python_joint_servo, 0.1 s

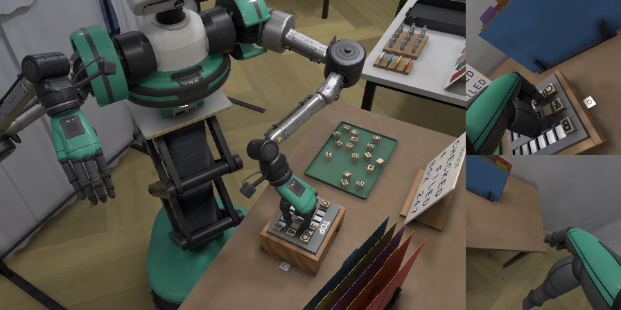R joints 24 71 24 139 80 -106 41, 352 -301 366, 0 0 -100, 100 0 0, 96, tips 15 -12 123, 21 106 124, 4 106 125, -13 107 122, -28 104 102. L joints 87 32 -99 107 44 -91 109, 495 84 101, -1 1 -100, -87 -49 1, 7, tips 15 -31 124, 15 -61 126, 7 -45 63, -10 -43 56, -22 -42 51. Torso joints 269. Base. Camera 983 -316 954, -64 31 -70, 48 88 -5
right.servo_j([0.412, 1.235, 0.410, 2.429, 1.397, -1.846, 0.712])
right.gripper.move(0.096)
right.move_thumb(0.015, -0.012, 0.123)
right.move_index(0.021, 0.106, 0.124)
right.move_middle(0.004, 0.106, 0.125)
right.move_ring(-0.013, 0.107, 0.122)
right.move_little(-0.028, 0.104, 0.102)
left.servo_j([1.520, 0.557, -1.733, 1.869, 0.770, -1.591, 1.905])
left.gripper.move(0.007)
left.move_thumb(0.015, -0.031, 0.124)
left.move_index(0.015, -0.061, 0.126)
left.move_middle(0.007, -0.045, 0.063)
left.move_ring(-0.010, -0.043, 0.056)
left.move_little(-0.022, -0.042, 0.051)
torso.move(0.269)
base.move(0.000, 0.000, 0.000)

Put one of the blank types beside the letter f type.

left.servo_j([1.520, 0.558, -1.733, 1.870, 0.769, -1.590, 1.905])
left.gripper.move(0.000)
left.move_thumb(0.016, -0.038, 0.122)
left.move_index(0.016, -0.055, 0.124)
left.move_little(-0.022, -0.041, 0.051)
